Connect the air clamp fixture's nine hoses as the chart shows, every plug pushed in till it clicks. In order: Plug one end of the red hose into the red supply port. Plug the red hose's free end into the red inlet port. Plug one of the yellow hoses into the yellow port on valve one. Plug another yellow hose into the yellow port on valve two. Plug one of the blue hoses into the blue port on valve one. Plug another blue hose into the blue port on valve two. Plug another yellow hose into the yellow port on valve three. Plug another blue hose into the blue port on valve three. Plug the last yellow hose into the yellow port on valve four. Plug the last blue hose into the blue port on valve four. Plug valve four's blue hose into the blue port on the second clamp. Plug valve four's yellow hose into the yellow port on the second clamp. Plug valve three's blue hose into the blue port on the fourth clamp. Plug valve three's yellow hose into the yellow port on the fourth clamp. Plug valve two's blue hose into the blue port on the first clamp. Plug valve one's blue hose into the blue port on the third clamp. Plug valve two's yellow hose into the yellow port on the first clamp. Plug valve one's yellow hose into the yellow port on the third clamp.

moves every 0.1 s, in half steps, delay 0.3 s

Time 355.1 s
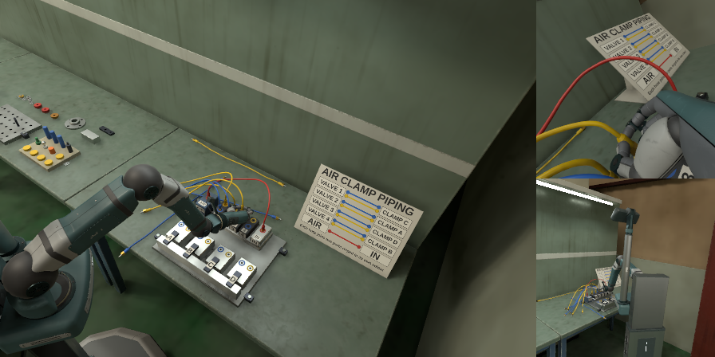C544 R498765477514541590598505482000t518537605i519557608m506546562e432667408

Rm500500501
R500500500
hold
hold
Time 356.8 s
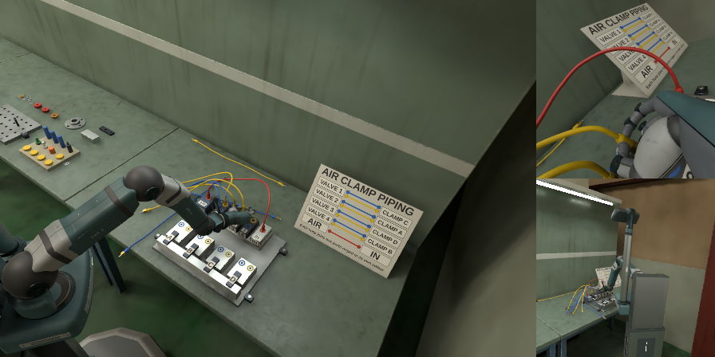C544 R499769478513543589598510481000t518536606i521557608m506546562e432668408

Rt503517490i502483489
Rt503519488i502481487
hold
Rt505520488i505480486
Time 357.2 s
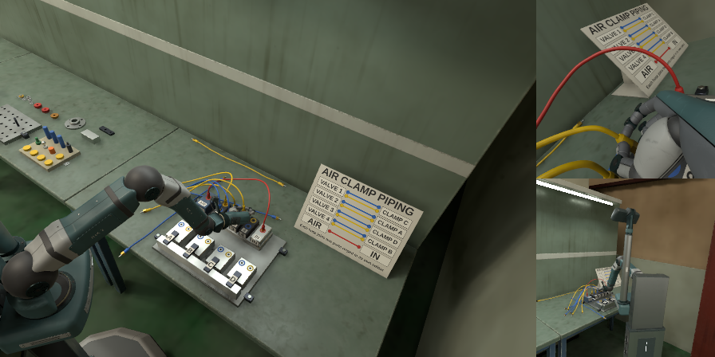C544 R499769478513543589598510481000t518536605i520557608m506545563e432669408

hold
hold
Rt504517490i504483488
R499506496499500501500t504513493i503486491
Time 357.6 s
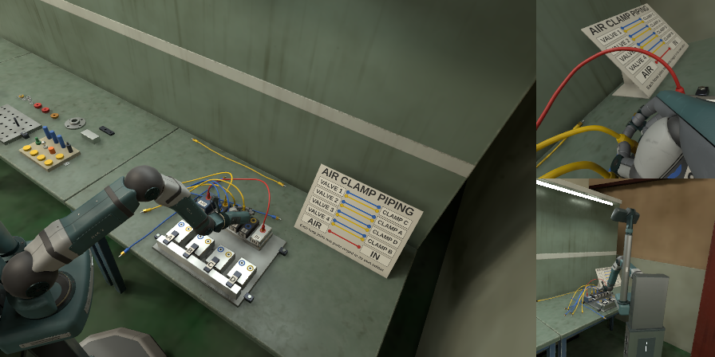C544 R499768478513543589598510481000t517537605i518557608m506545562e432669408

R497506494491498503500t503510495i502489493
R497506491483496502500t503508497i502490495
R500504489476492501500t503507497i502492495
R501504486470490500500t502506498i501492496
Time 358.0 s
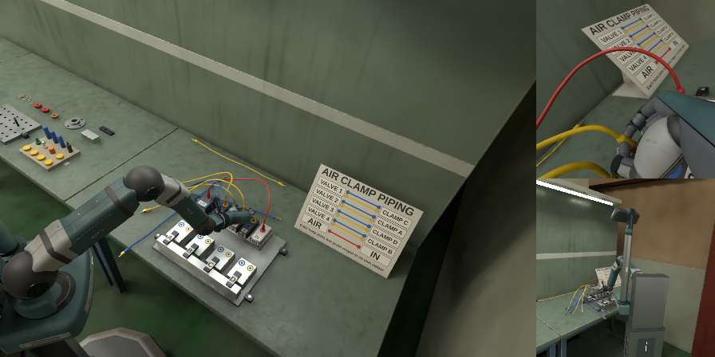C544 R500769478513544589598510481000t518536605i519557608m506545562e432668408

R501504486469488502500i501493496
R500504489469488502500t501505498
R499504490476490503500
R500504492483492502500t500505498i501493496
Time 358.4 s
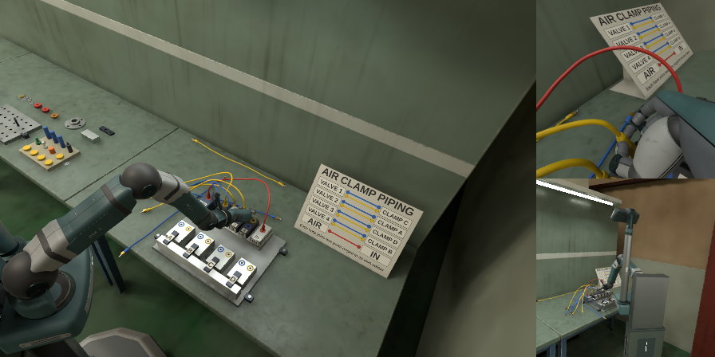C544 R500769476507560580599506486001t519536606i518558609m506545562e431664406

hold
hold
R497504494499500501500t500505498
hold
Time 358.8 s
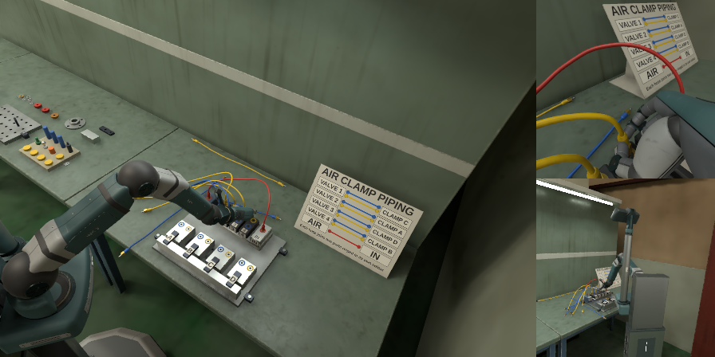C544 R500769475502571570600505492002t519535606i519558609m506545562e430661405

hold
R499506499
Rt500506497m500500501
R496508496506504500500t501512494i502487493m500500502
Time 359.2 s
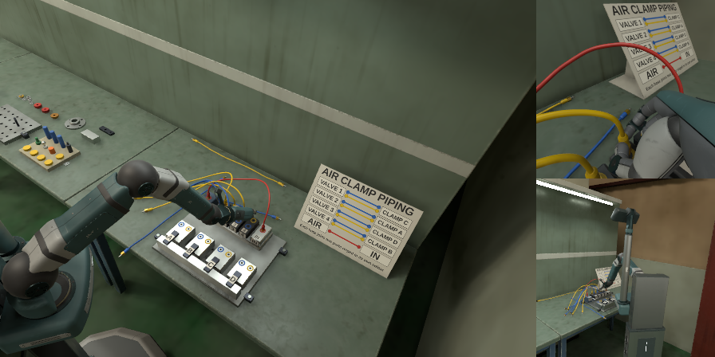C544 R500769474502572570600505492002t519535606i518558609m506545562e430661405

R496510493511506498500t502519489i504481487
R497514494510502493500t503521487i505479485
R496518496506498489500t502521487m500500499
R496520496502496485500
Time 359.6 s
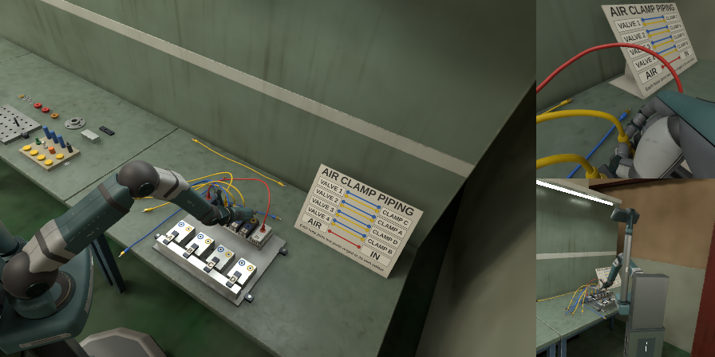C544 R500769474503569572599505491002t518535606i518558609m506545564e431661405

R499520496499494484500
R499522496499494484500
R499526499498494486500
R499528499496496487500
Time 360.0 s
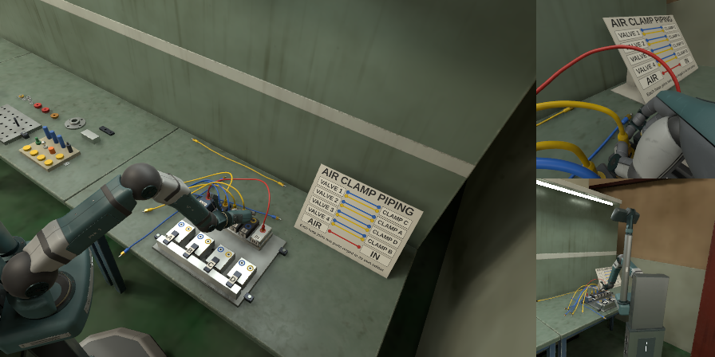C544 R500771474509565575600495493001t520535606i518558609m506545563e432664406

R497530497497496491500
R497522497499498496500
R497522497
R497522497499500501500
